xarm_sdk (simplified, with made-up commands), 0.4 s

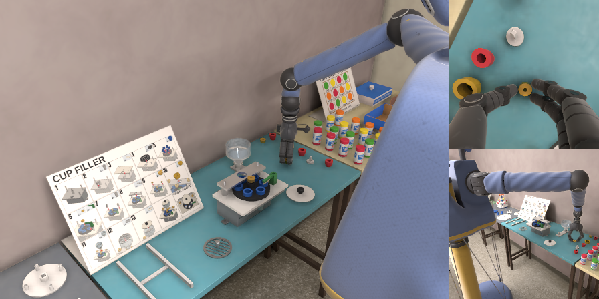R 761 -511 25, -1 -1 -100, -54 84 0, 25, tips 0 -24 175, 15 24 177, -15 23 177. Base. Camera -128 696 961, 62 -59 -52, -69 -72 -1
arm.set_servo_cartesian([760.6, -511.3, 24.8, -180.0, -0.8, -147.5])
arm.set_gripper_position(139)
arm.move_thumb(0.0, -24.1, 175.5)
arm.move_index(15.2, 23.6, 177.4)
arm.move_middle(-15.2, 22.8, 177.0)
base.move(0.0, 0.0, 0.0)

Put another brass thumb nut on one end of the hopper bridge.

arm.set_servo_cartesian([760.7, -511.7, 21.7, -179.9, -0.7, -147.5])
arm.set_gripper_position(153)
arm.move_thumb(0.0, -24.5, 176.3)
arm.move_index(15.2, 22.6, 178.1)
arm.move_middle(-15.2, 22.3, 178.2)
